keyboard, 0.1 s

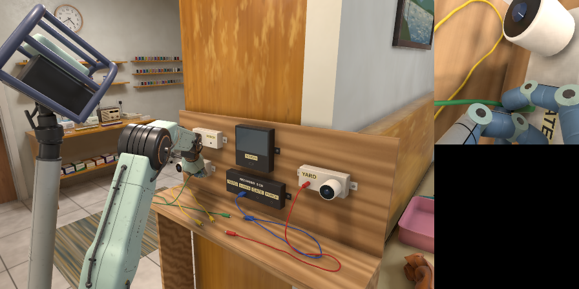R -109 451 1138, -1 77 64, 78 -39 48, 14, tips 0 29 102, 8 0 129, -8 0 129. Base. Camera 1393, -1 27 96, 100 3 0

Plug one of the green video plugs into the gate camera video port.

> x5 index 15 4 8 middle -15 4 8
